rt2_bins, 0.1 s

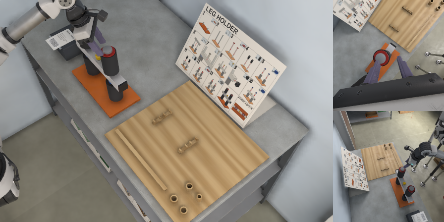R 742 214 1118, 24 -24 -94, -70 -72 0, 46. Camera 324 -583 2039, 37 41 -83, 74 -67 0

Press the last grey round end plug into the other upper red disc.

0 114 125 133 128 128 128 70
